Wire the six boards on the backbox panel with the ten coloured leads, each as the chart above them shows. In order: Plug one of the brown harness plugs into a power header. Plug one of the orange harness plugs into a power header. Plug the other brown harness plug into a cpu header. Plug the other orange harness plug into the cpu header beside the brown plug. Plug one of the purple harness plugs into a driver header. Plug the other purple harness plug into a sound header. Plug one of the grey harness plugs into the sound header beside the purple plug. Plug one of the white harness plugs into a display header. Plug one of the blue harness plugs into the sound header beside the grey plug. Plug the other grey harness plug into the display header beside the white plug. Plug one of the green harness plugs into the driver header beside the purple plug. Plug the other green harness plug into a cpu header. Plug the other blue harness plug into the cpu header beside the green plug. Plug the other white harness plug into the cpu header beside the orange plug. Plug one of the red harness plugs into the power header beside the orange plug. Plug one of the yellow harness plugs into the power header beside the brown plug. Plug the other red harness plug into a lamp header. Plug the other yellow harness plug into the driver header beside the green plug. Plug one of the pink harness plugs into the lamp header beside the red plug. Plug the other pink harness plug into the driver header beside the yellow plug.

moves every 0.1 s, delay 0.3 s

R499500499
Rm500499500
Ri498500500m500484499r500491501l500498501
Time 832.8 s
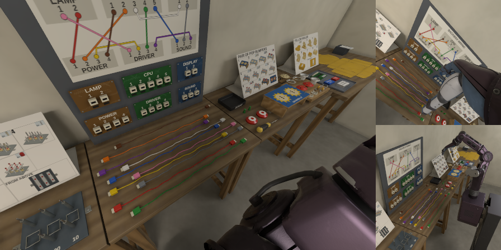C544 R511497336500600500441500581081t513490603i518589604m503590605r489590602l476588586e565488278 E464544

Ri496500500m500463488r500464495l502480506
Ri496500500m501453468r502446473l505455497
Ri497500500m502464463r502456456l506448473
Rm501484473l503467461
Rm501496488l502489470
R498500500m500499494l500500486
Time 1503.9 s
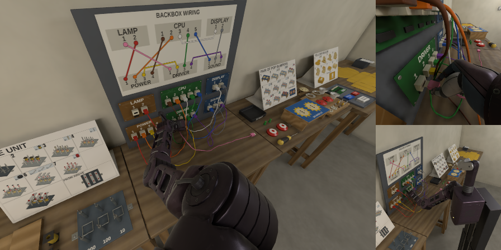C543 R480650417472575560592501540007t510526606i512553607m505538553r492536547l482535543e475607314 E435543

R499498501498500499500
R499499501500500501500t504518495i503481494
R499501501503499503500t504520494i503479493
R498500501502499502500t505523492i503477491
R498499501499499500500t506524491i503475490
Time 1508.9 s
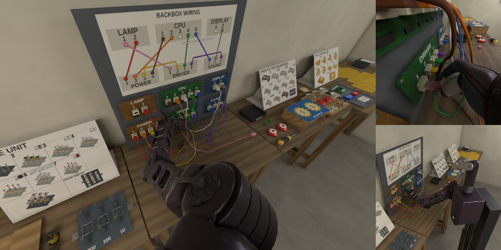C543 R480650417470575559592507538004t506529605i516553607m505538552r492536547l482535543e474605315 E435543

R499499497501503499500
hold
hold
hold
hold
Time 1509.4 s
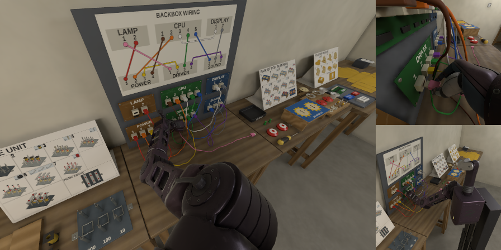C543 R480650416477575562595504530007t509527606i513553607m505538553r492536547l482535543e473605314 E435543

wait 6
R500499500499501500500
R500500500499501499500
R500500500
R501500500
R500499501
R499499501
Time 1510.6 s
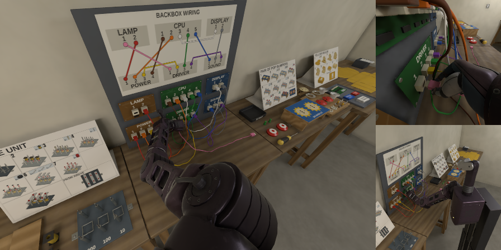C543 R480651416478576562595504530007t509526606i513553607m505538553r492536547l482535543e473605315 E435543

R499499501
R499499500
R499499500
R499499500
hold
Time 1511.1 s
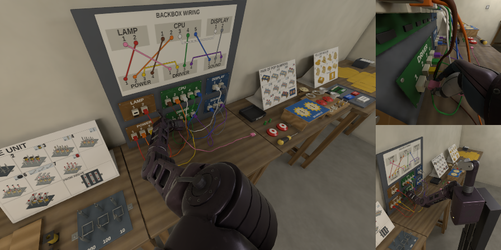C543 R480651418478576562595503530007t509526606i513553607m505538553r492536547l482535543e474604317 E435543

R499499500
Rt504517495i502482494
Rt505519494i503480493
R500499500t505520494i503479493
Rt505522493i504477492m500500499
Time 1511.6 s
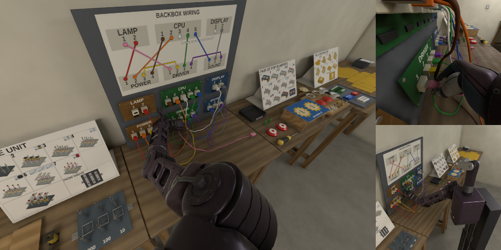C543 R479651418478576562595503530007t509527605i513554607m505538553r492536547l482535543e474604318 E435543

Rt505524492i504476491
Rt506525491i505475490
hold
hold
Rt506519494i504480493
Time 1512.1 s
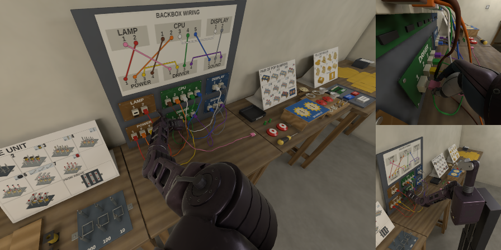C543 R479651418478576562595504530006t508527605i513553607m505538552r492536547l482535543e474604318 E435543

Rt506521493i504477492
R500500499499500501500t506523492i504475491
R499499498t506524491i502474489
R498499498499500501500
hold
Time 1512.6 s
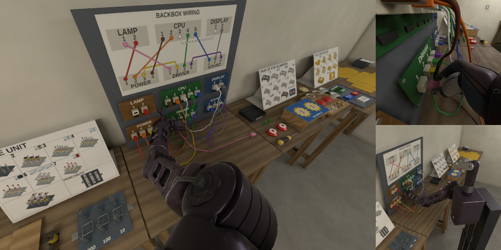C543 R479651418478576561595504529005t508528605i516554607m505538552r492536547l482535543e474603318 E435543

R499499499500500501500
R499499499500499501500
R499499500
R499499500500498500500
R498499500
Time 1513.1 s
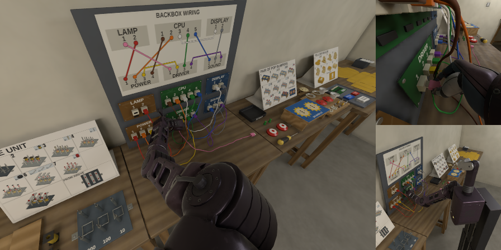C543 R479651418476576560595506530005t508528605i515553607m505538552r492536547l482535543e474603317 E435543

R498500500
hold
hold
hold
R499499499
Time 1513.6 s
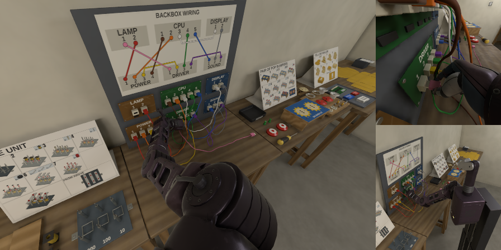C543 R479651418475576560595506531005t507528605i515554607m505538552r492536547l482535543e474603318 E435543

R500499498500501500500t507523492i502475490
R500500497500502500500
R500500497
Rt506520493i500477491
R501499498t507519494i500479492
Rt507513497i496485495
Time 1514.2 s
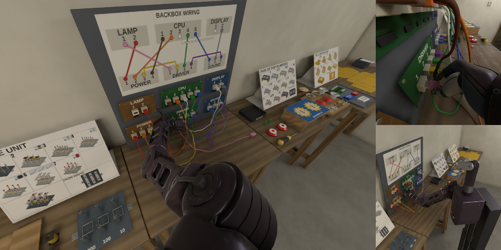C543 R479651417477576560595506529005t508528605i516553607m505538552r492536547l482535543e473604317 E435543

Rt508510498i491489496m500500501
hold
Rl500499501
Rm500499501r500500501
hold
